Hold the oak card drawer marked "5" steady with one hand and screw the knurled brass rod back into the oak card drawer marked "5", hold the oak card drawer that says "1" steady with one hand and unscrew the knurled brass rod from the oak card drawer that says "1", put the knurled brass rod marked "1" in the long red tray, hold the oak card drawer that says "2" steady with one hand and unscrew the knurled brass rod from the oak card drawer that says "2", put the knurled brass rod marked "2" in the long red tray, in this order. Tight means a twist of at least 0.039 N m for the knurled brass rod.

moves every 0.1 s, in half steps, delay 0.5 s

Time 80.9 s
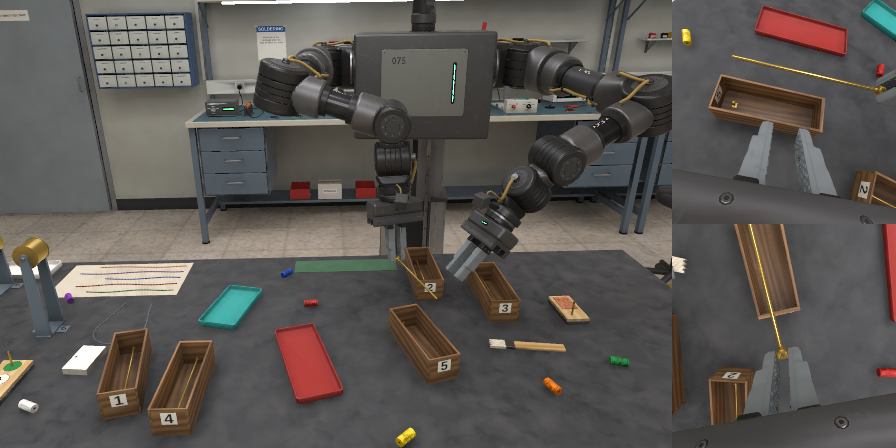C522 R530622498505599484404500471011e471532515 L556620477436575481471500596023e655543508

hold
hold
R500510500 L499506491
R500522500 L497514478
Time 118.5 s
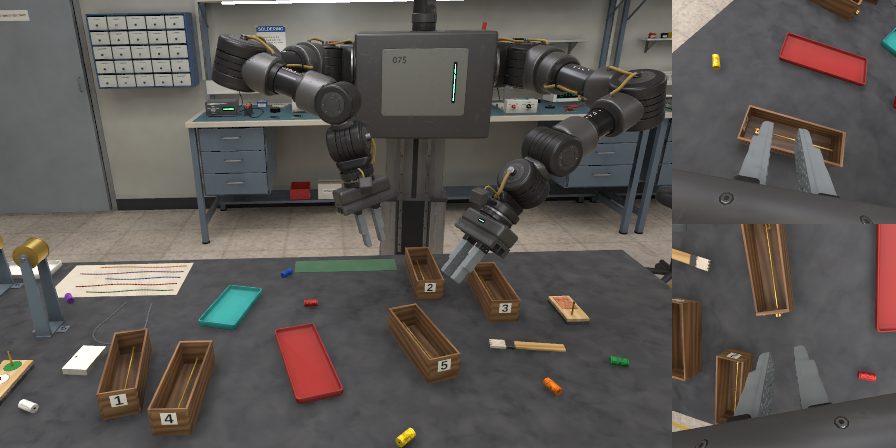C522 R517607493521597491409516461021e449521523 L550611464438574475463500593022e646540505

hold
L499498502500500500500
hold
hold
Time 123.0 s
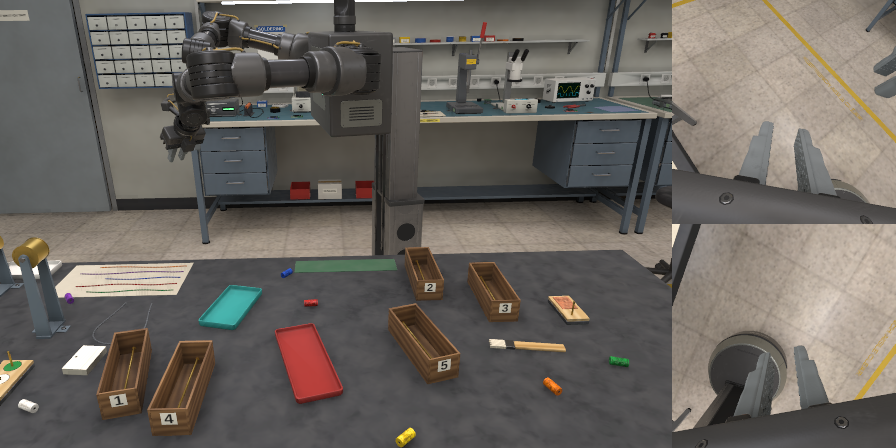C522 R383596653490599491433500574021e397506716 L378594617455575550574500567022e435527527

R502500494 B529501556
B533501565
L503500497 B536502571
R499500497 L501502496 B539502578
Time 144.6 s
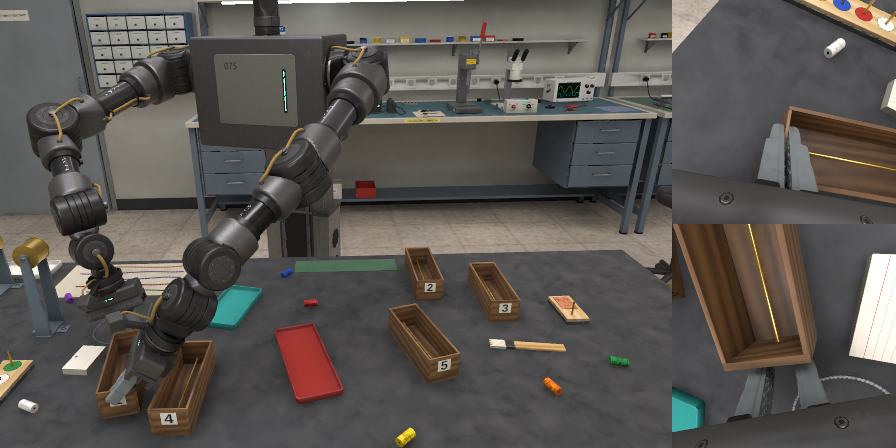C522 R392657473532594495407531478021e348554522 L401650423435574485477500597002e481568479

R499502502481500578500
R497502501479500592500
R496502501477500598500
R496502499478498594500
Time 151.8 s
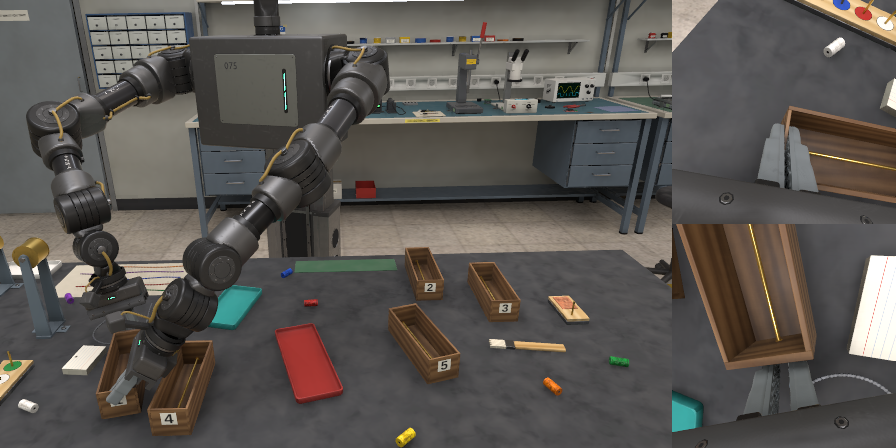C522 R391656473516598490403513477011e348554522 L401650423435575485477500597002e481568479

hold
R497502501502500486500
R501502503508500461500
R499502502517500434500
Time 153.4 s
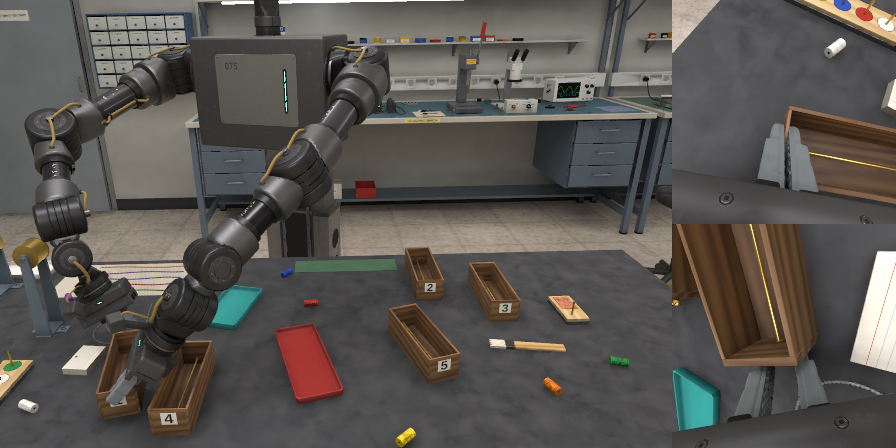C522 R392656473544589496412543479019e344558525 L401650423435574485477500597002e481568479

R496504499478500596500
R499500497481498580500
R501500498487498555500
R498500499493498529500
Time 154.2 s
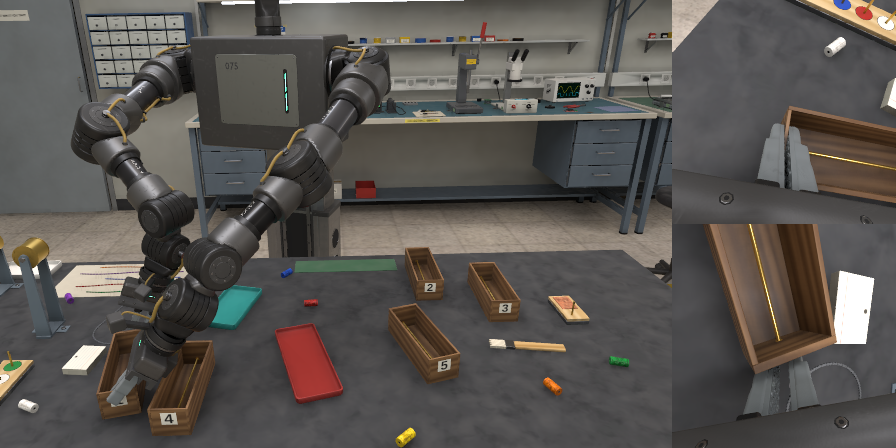C522 R391656473459588476413455479011e376553511 L401650423435575485477500597002e481568479

R502500501501500498510
R500500500502500492500
R500502500507500471500
R499502502513500447500
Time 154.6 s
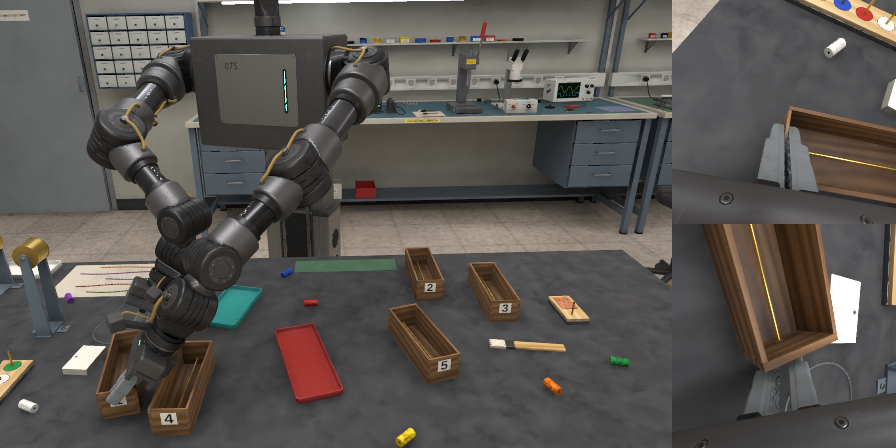C522 R391656473452584474417447480011e385556510 L401650423435575485477500597002e481568479

R499502502518500424500
R502500501522500406500
R503498499523500400500
R503496499522500406500
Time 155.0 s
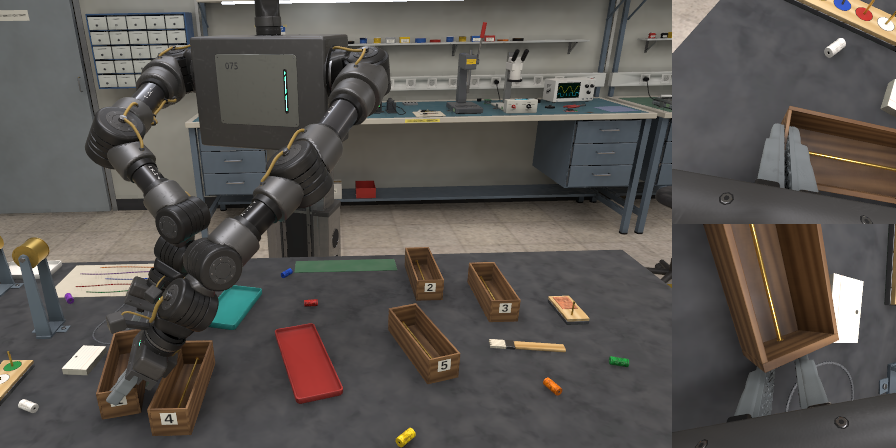C522 R391656473455586475416450480021e384556510 L401650423435574485477500597002e481568479

R503494499514500429500
R503496499508500456479
hold
R502500501500500500500
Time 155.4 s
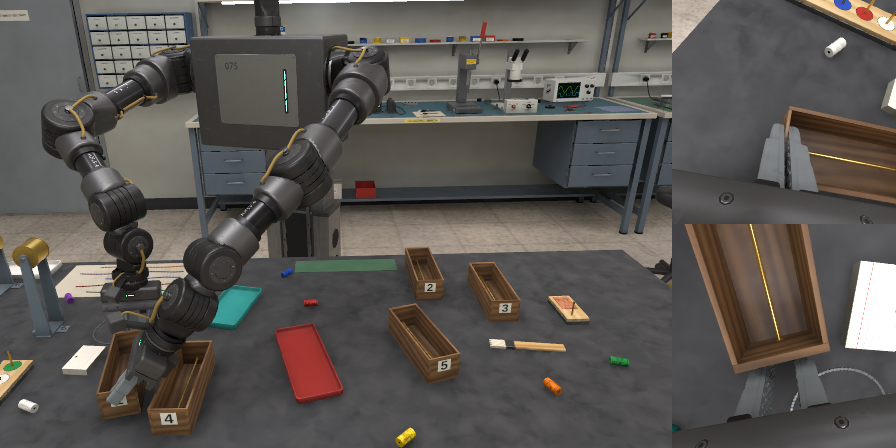C522 R392657473504599488403501477021e358552516 L401650423435575485477500597002e481568479

R499502502494500525500e509476486
R499502502487500553500
R497504501482500576500
R497504501479500592500
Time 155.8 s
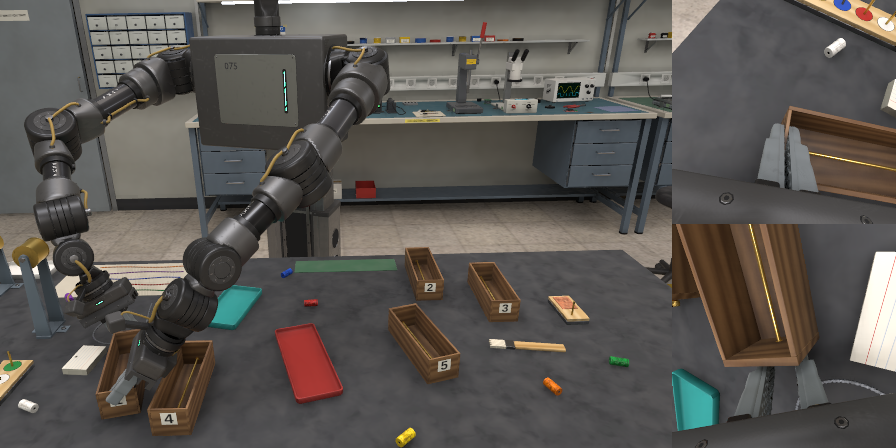C522 R392656473544590496412542479020e344558525 L401650423435574485477500597002e481568479

R496504501477498598500
R496502499479498592500
R498500499484498568500
R500500500491500541510
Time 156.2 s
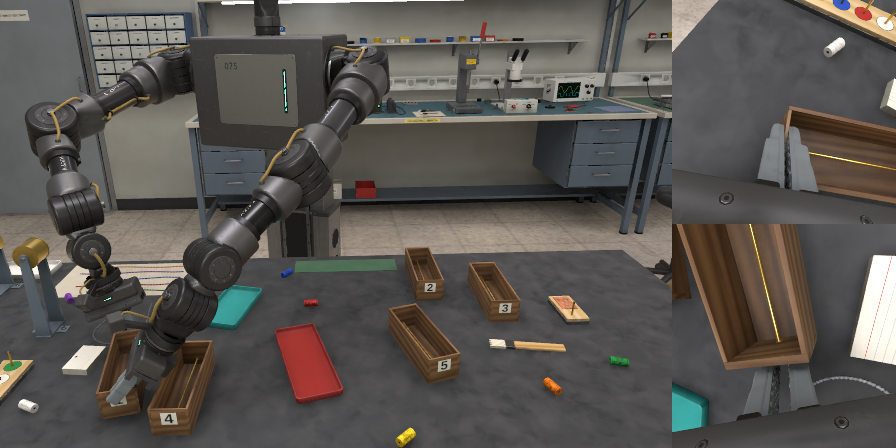C522 R392656473523597491405521477011e346554523 L401650424435575485477500597002e481568479

hold
R497500501501500498500
R497502501507500473500
R501502503513500447500
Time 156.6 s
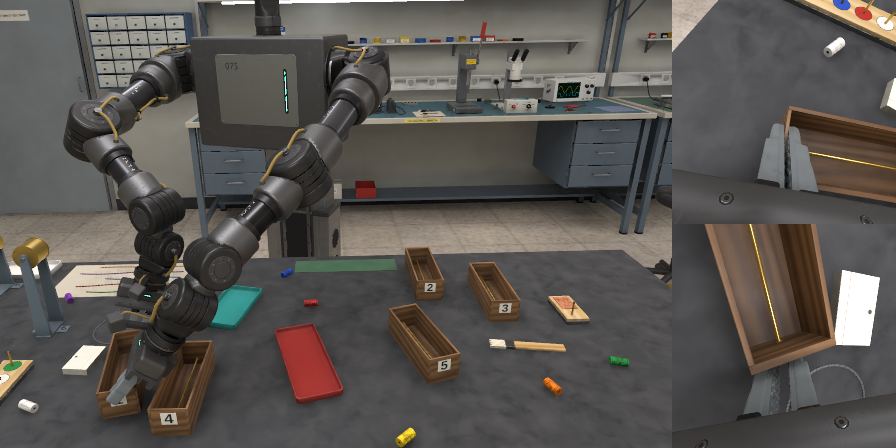C522 R391656473463590477412459479011e372552511 L401650423435575485477500597002e481568479

R501502503520500424500
R504500501523500409500
R503498499523500400500
R505496497520500406500
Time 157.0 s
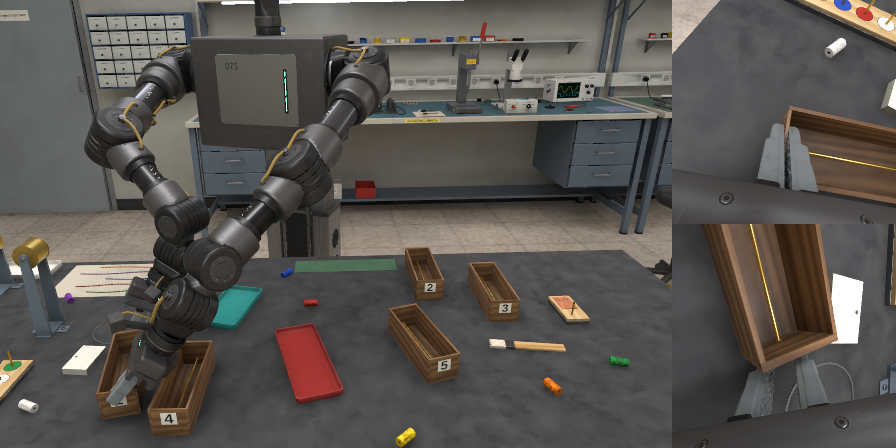C522 R391656473459588476414454479021e380554510 L401650423435574485477500597002e481568479

R503494499514500429500
R503496499508500454479
hold
R502498501498500499500
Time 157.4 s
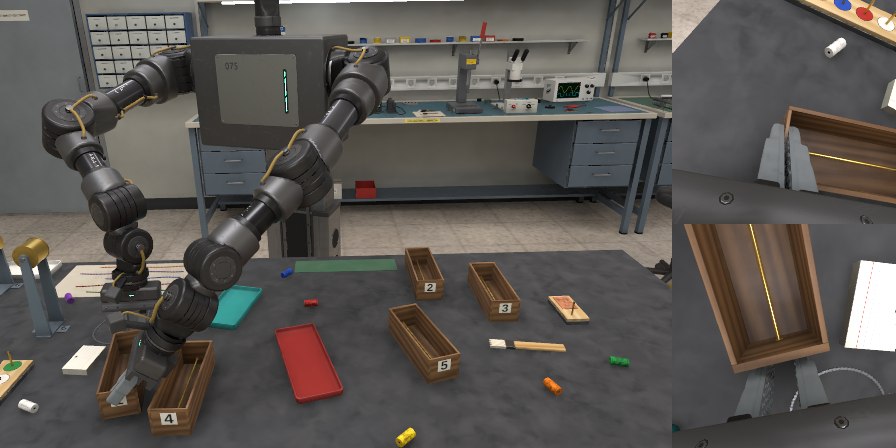C522 R391657473503599488403500477021e358552516 L401650423435575485477500597002e481568479

R500500500493500527500
R500500500487500553500e531464468
R500502500482500576500
R497502501479500592500
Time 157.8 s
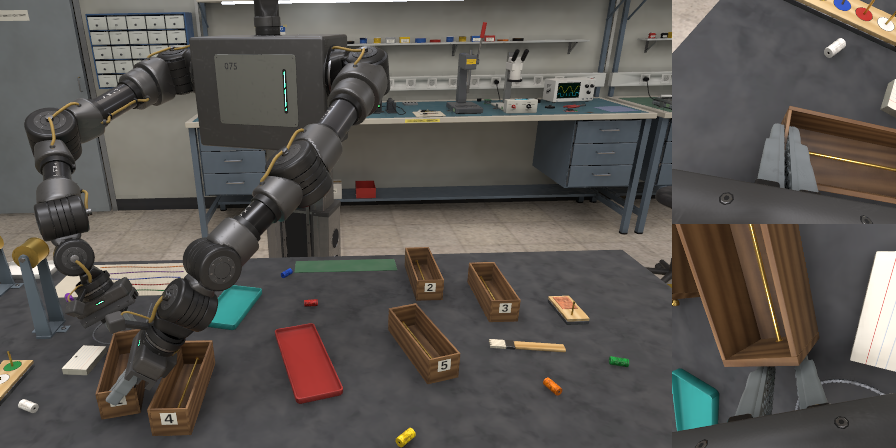C522 R392656473544590496412542479013e344558525 L401650423435574484477500597002e481568479

R495502503477500598500
R496500501478498594500
R497498503484498570500
R498498506488500543500
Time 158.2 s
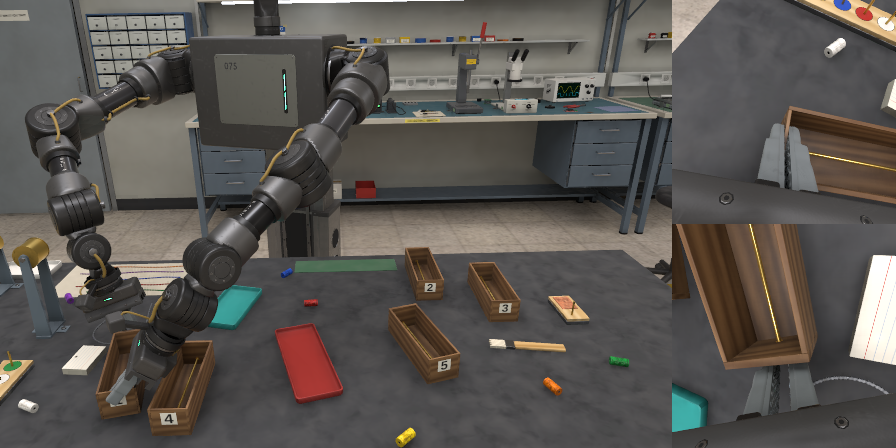C522 R392656473523597491405521477011e346555523 L401650423435575485477500597002e481568479

R496498505494500519500
R496500505498500508500
hold
hold
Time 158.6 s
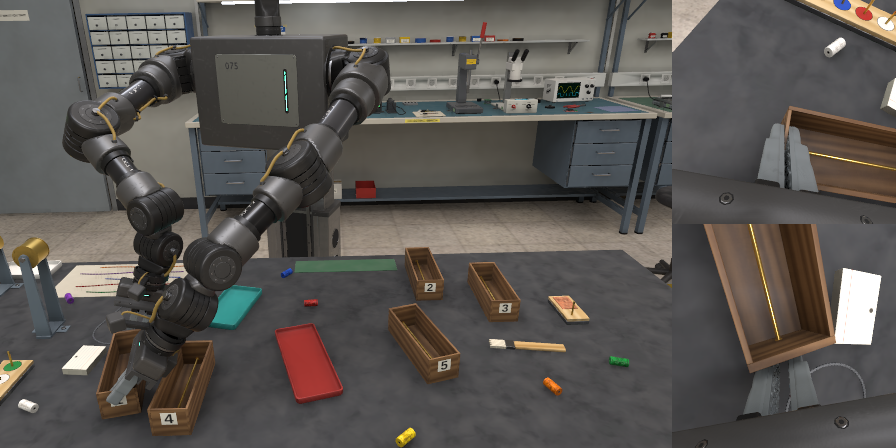C522 R391656473464590477411459478011e371553512 L401650423435575485477500597002e481568479

hold
hold
R499500508501500498500
R496500518503500490500
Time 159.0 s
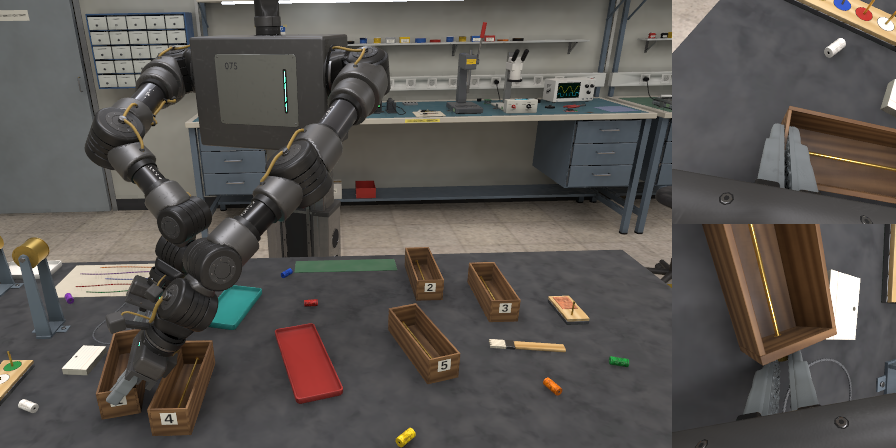C522 R390656474453584474417447480011e384556510 L401650423435574485477500597002e481568479

R492502531508500469500
R489502541513500445500
R486502556517500434500
R484500568517500434500e327482569
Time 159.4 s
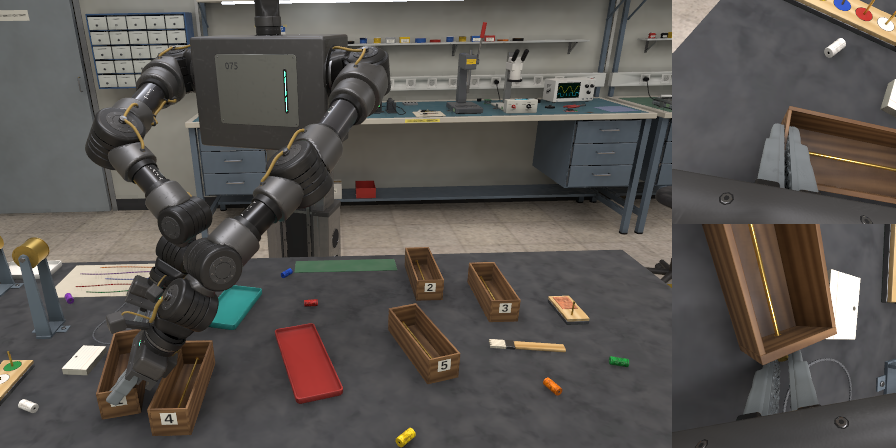C522 R391656474452584474417447480011e384556510 L401650423435574485477500597002e481568479

R481498584511500451500e357494574
R478498600506500468500e384500572
R477498610503500484500e413500562
R475500612
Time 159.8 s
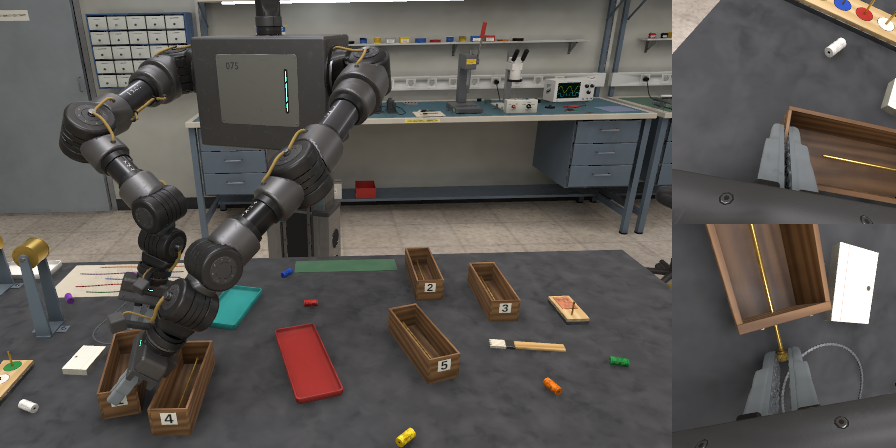C522 R389656482479596481406475477011e360552515 L401650423435574484476500597002e481568479

R477500600
R481502580 L500500500500500500520
R487502553
R494498532
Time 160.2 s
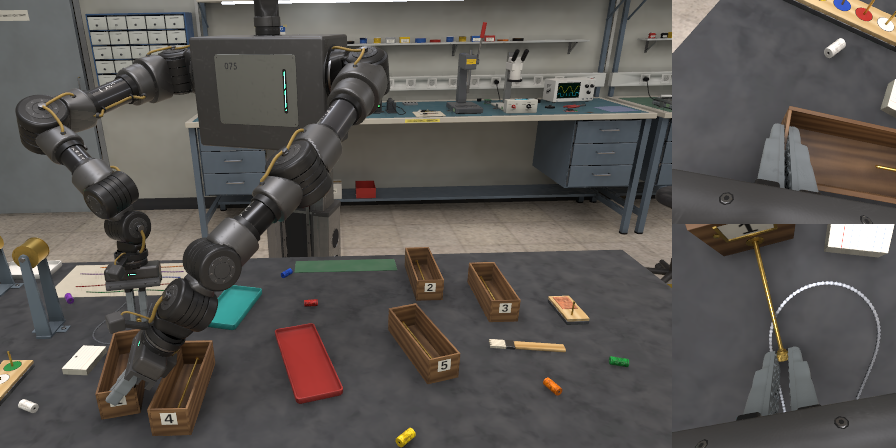C522 R385656497502599486403499477011e340551526 L401650423435574485477500597002e481568479

R498486514
R499468504 L502498501
R500436500 L508490502
R500406500 L518480504
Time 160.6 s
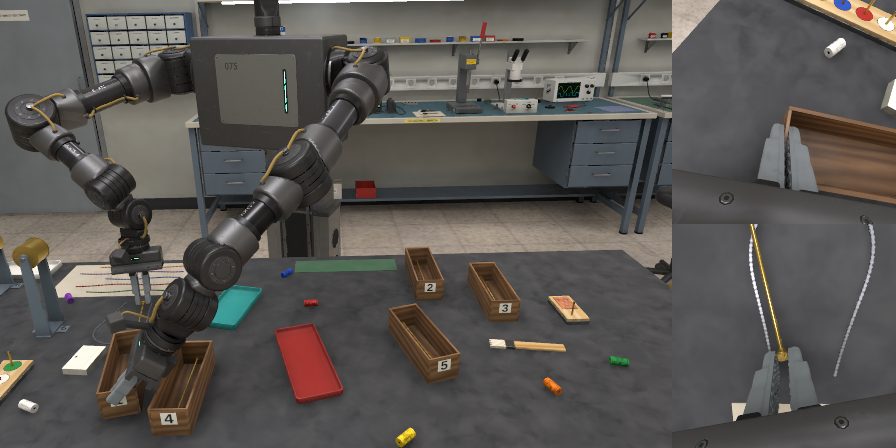C522 R381656516504599486403500476011e329552535 L401650423435574485477500597003e481568479

R500380500e495402490 L531462508
R502366501e499382489 L541444511
R502356501 L550428516503498499500
R500354500 L557420525504496493500e591426460
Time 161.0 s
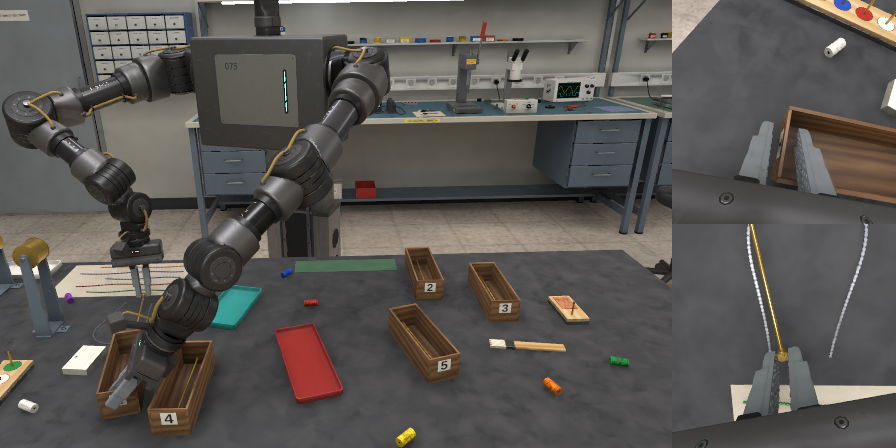C522 R381650518504599486403500477011e326548537 L401649423435574485477500597022e483567478

R490358493502506501500 L568418543511490485500
R479366481502516501500 L579420561516482476500
R453396451502536501500 L586422574520478471500
R428432422504556501500e490448532 L589422575520476469500
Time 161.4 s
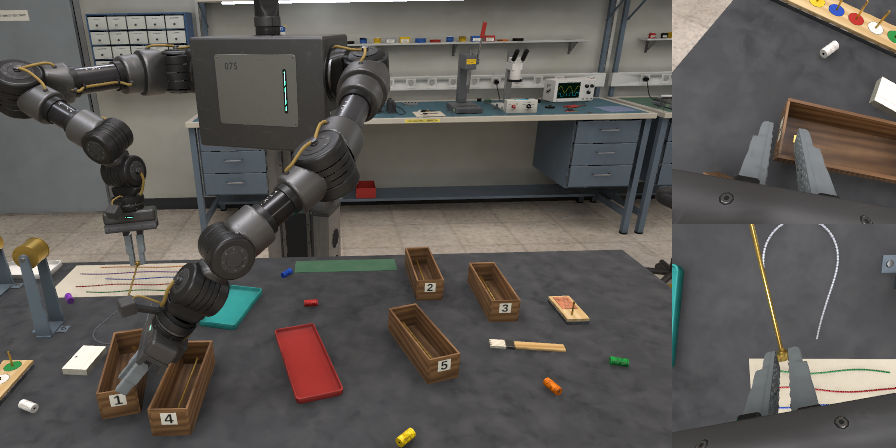C522 R381625518504599486403500476011e325527536 L409640425435575484476500597022e499559470

R408466401502570501500e492478518 L589424575520474469500
R401486395500574500500e499496504 L590426573519474468500
R405500402497568501500e502510492 L589428575517472466500
R418500415497560501500e509510484 L589424575515472465500
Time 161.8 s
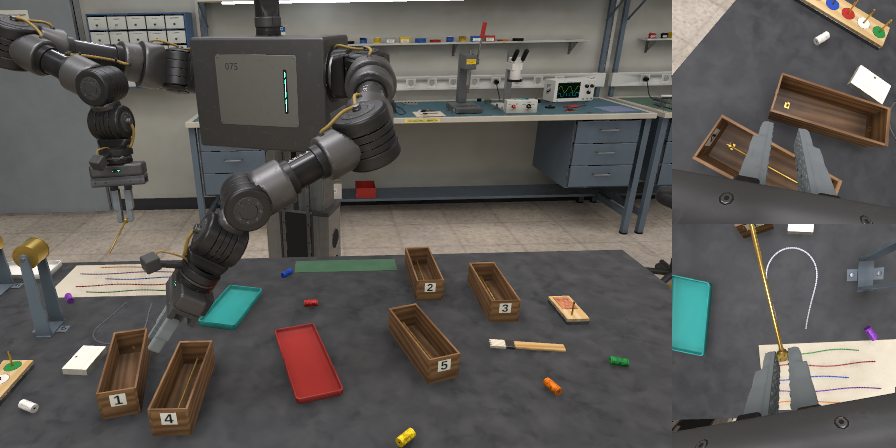C522 R378602516503599486401500483011e324509541 L421626434445582484467496594022e511547465

R441500441497544503500 L581430568512474468500
R462500461497530503500 L572440559509478473500e499420510
R483500480 L552458542507484479500e490426512
L533472527504490487500e490438512
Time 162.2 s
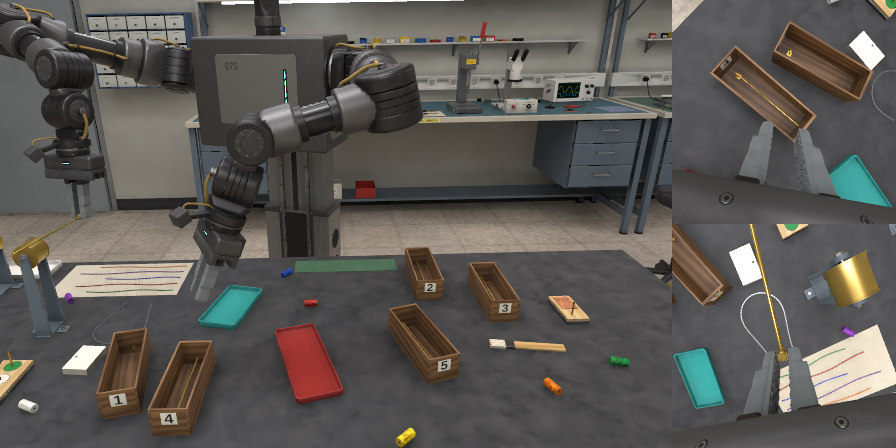C522 R361595497497599488404500529011e323503545 L439611448465593487451493587022e521531464

R498500499500500500500 L517488514504494493500e491464508
L504496506e494484504
Le496498501
L500500500
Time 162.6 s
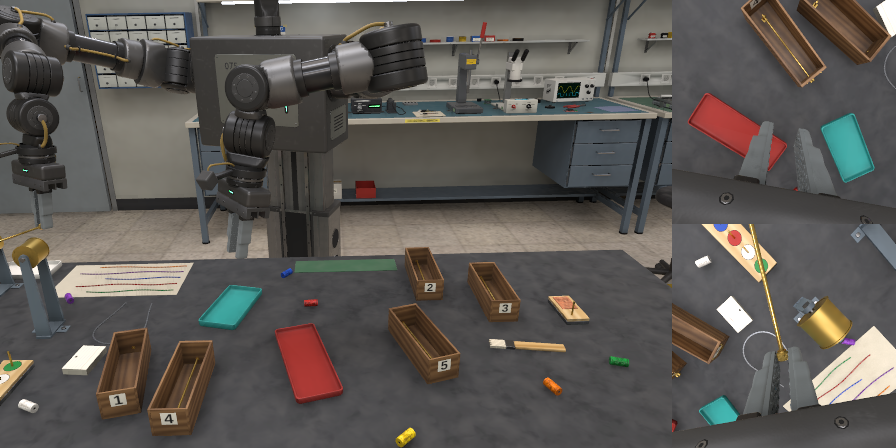C522 R350595486493599488416500554011e324505542 L454598461485598489436499577022e522516465

hold
B499500502
B495500510
B489500521
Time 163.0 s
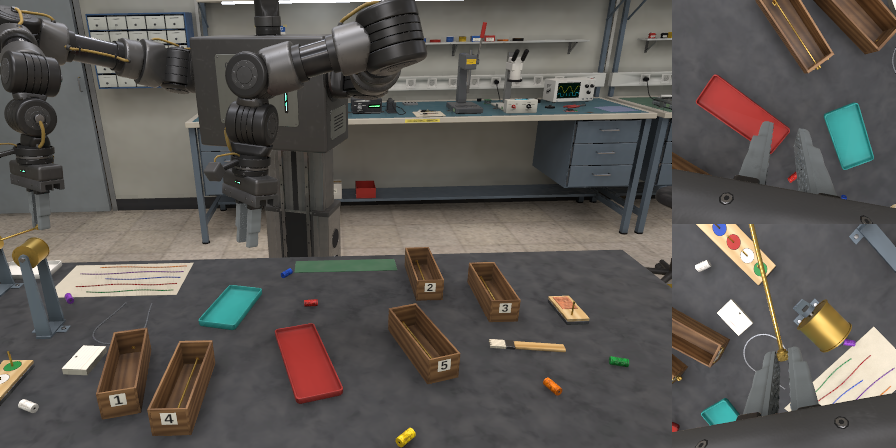C522 R349596486492599489416500554011e324505542 L457596463489599490434500575022e521507467

R504498501 B482500533
R508496502 L507498504 B477499543
B472499553
R506496502 L506498502 B467498561
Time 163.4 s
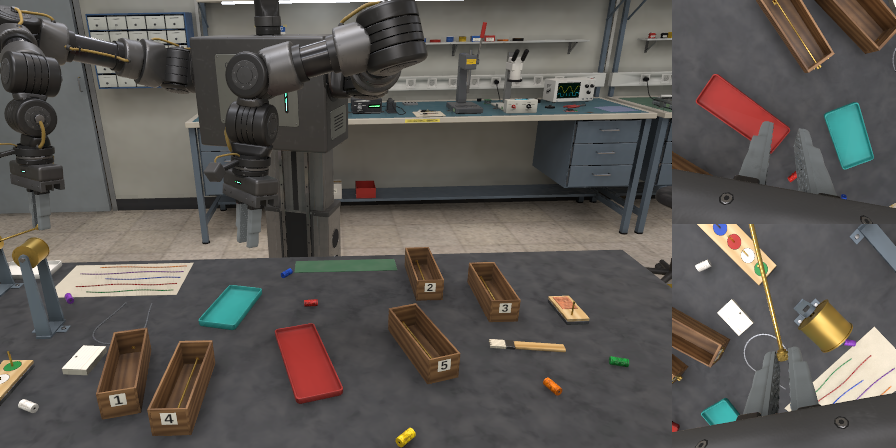C522 R350596486493599489416500554011e325505542 L457596463489599491433500574022e522508467

B463498567
R501498503 B461497572
L501498504 B458497575
B456497579
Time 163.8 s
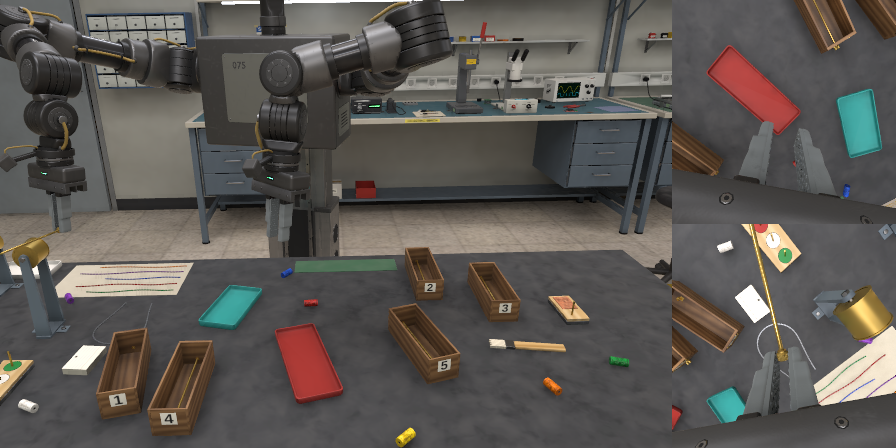C522 R365596482494599488411500545011e332505537 L473596472491599490426500567022e534508479

B456497580
B456497581
R500500500 B458497577
B459497574
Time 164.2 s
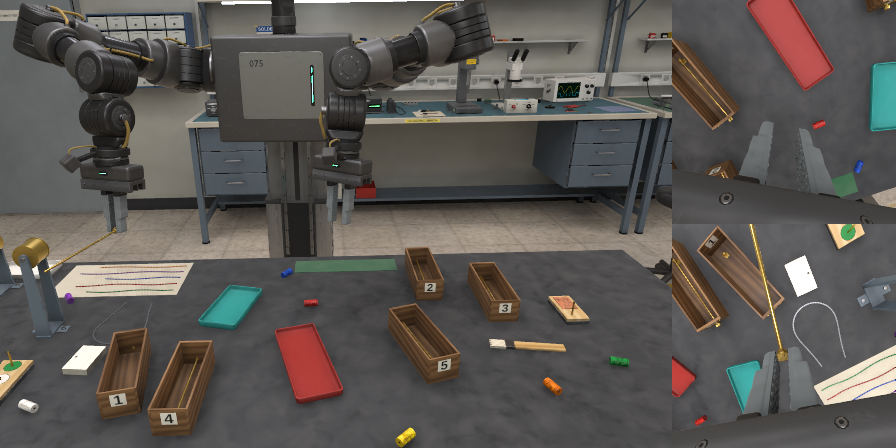C522 R398596481497599487403500523011e356505525 L507596496493599488412500548022e566508521

B462497568
B465498562
B471498553
R497500497 L497500497 B475498545
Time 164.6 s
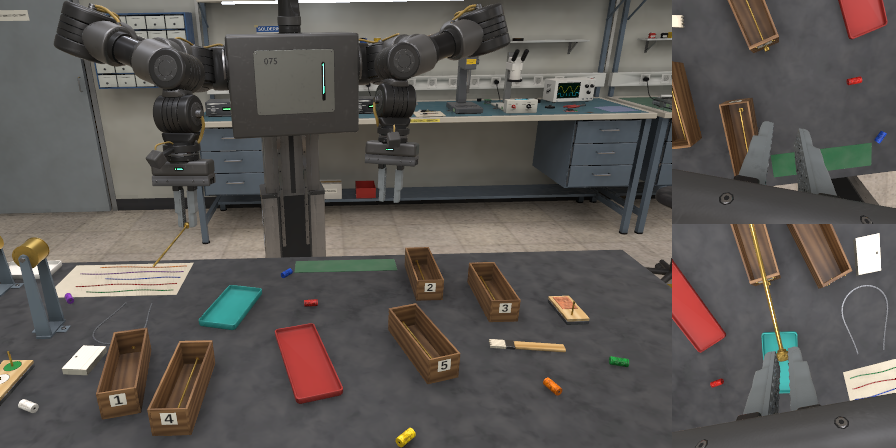C522 R428595486499599486400500502011e374505521 L531596524496599487404500529022e582508555

R497502497 B481499535
R497502497 B487499523
L497500495 B492499514
R497502497 L497500495
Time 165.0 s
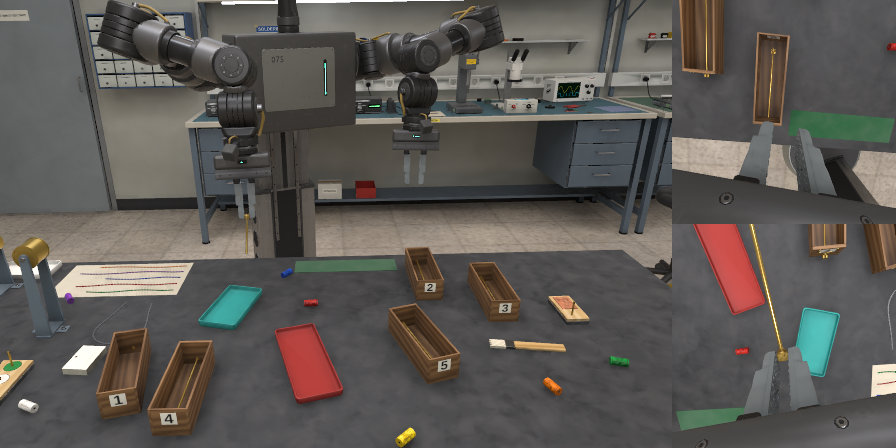C522 R454595497502599486402500482011e395505520 L547596555498599486400500509022e591508597

hold
hold
hold
hold
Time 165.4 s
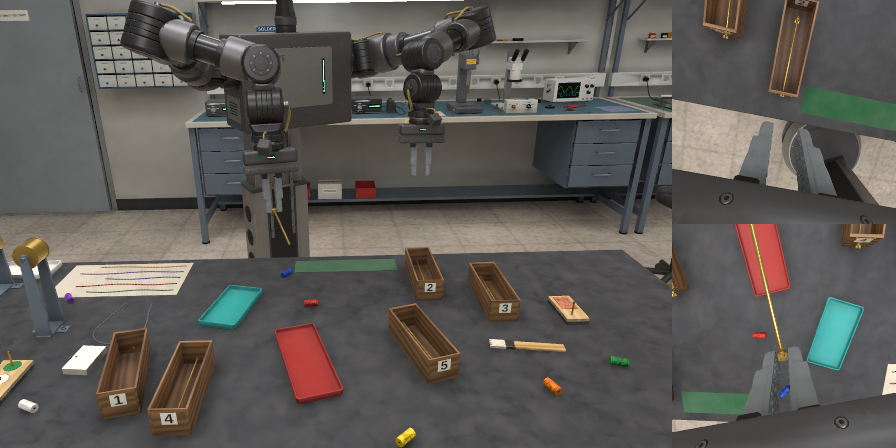C522 R465595505504599487404500472011e407505522 L553596571500599486400500499022e593508621

R499498502
L500500500
hold
hold
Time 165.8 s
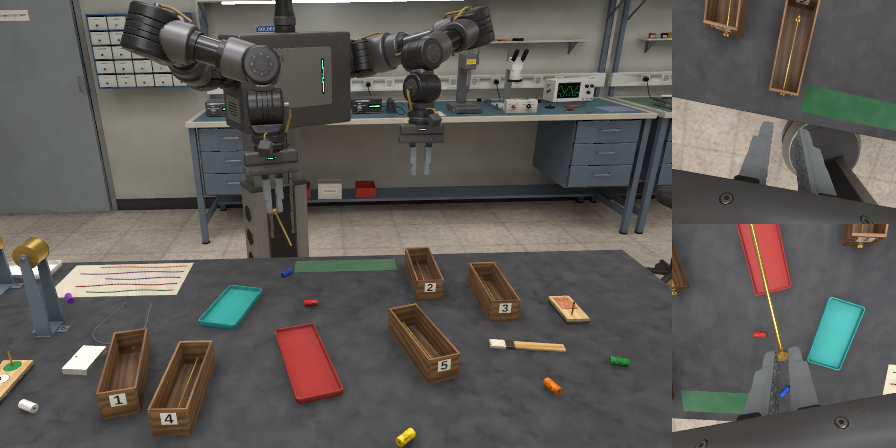C522 R465596504504599487404500472011e406505522 L552596570500599486400500499022e593508621

hold
hold
R503510497 B500500500
R508526488
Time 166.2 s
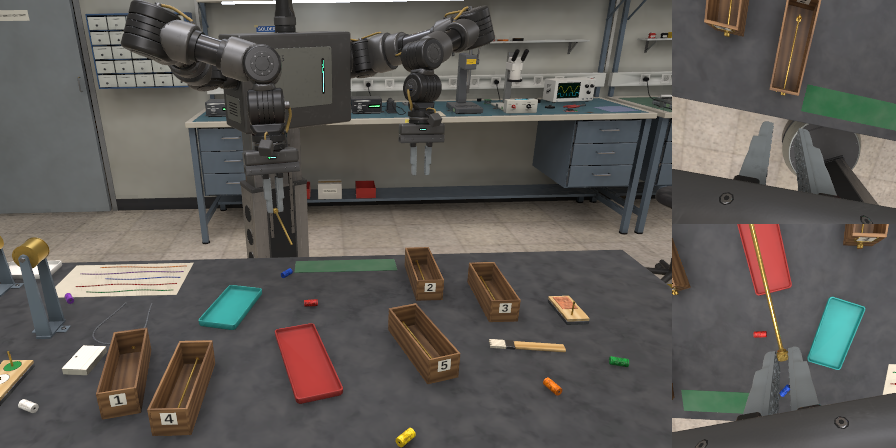C522 R465595504504599487404500472011e406505522 L553596570500599486400500499022e593508621

R516552476
R524574464
R530598453
R534612446498498499500
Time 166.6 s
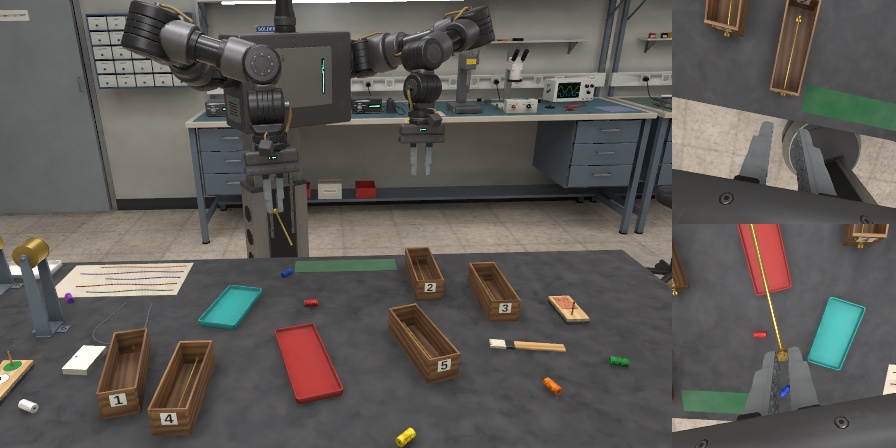C522 R465596504504599487404500472011e406505522 L553596570500599486400500499022e593508621

R537620445
R537620445
R533610450
R529594455
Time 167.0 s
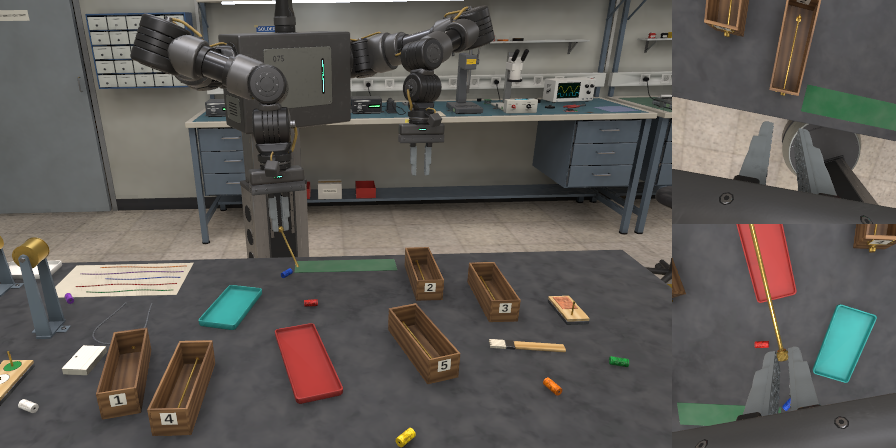C522 R469607499503599487404500472011e411511521 L553596570500599486400500499022e593508621

R522566469
R513540479
R506518489
hold
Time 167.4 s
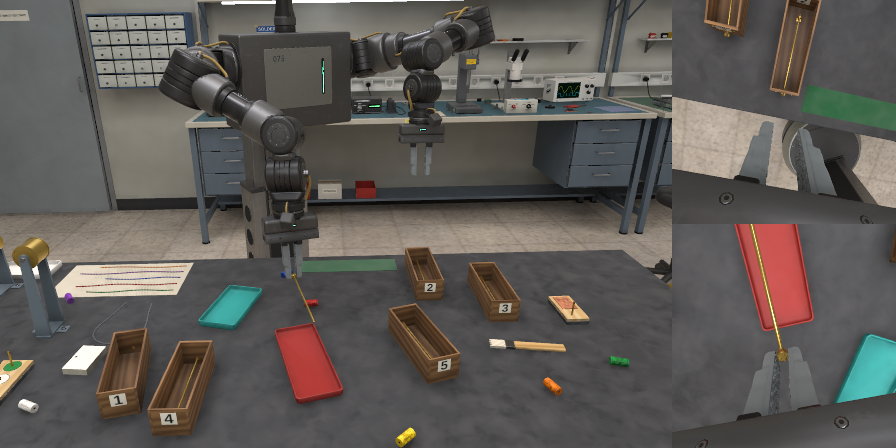C522 R475630488503599488404500472011e423528520 L553596570500599486400500499022e593508621

hold
hold
hold
R500514500 L499514502
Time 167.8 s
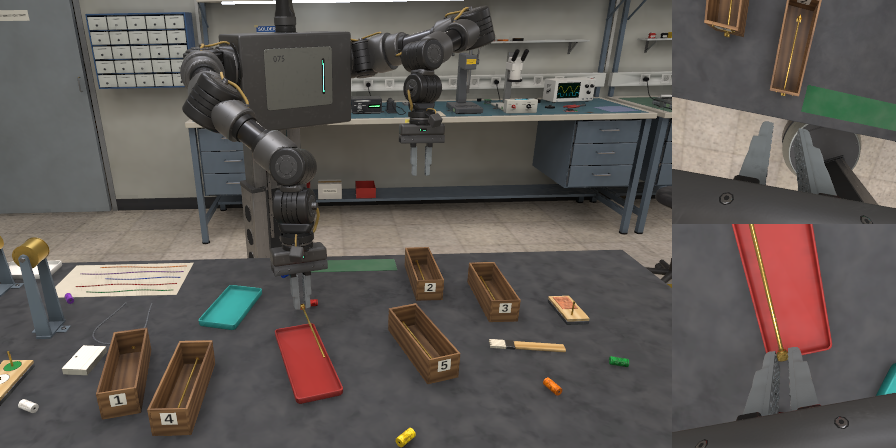C522 R479642482504599487404500471011e434541523 L553596570500599486400500499022e593508621

R500532500502500501500 L499532502
R502556501 L499566504
R503568499502500501500 L499594504500498500500
R503564499 L500622506
R501546498 L500634506
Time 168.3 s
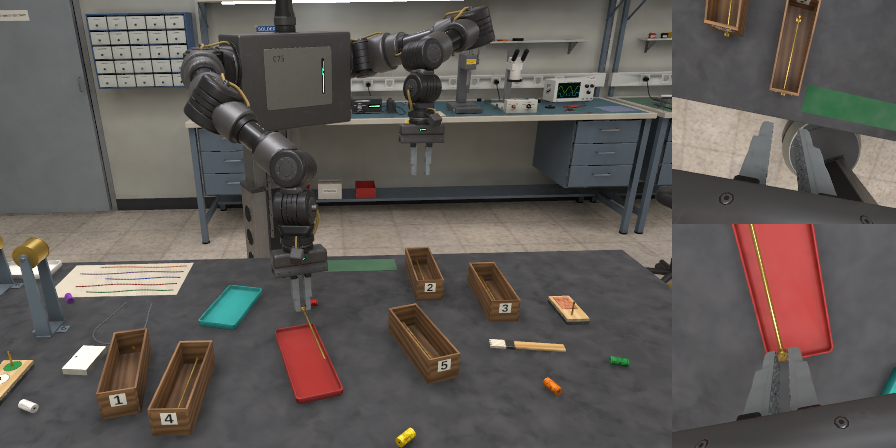C522 R479642482504599487404500471011e434542523 L553596570500599486400500499022e593508621

R500522500 L498628508e495588488
R499506502500500500510 L498614508
R497500501502500501508 L498584506498498499500
R498498499 L499554502
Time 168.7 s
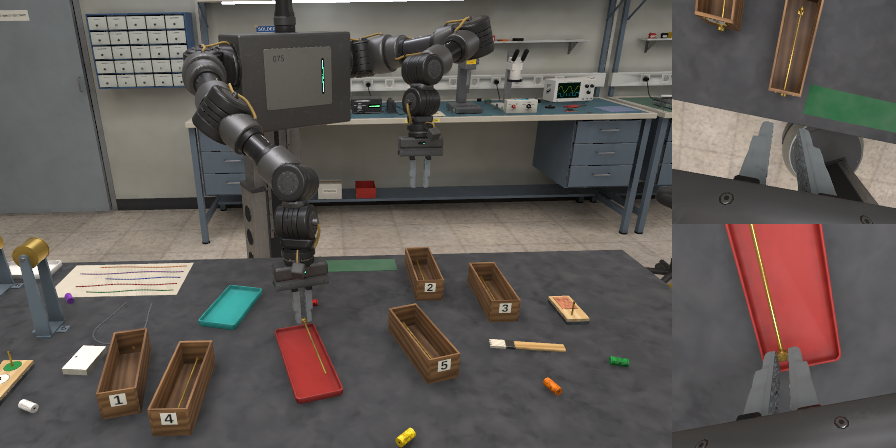C522 R479652482503599488404500471011e438549526 L552607571500599486400500499022e593516619

R500488500500500500500 L500524500
R500472500
R500452500 L499500502
R501436503501498498500
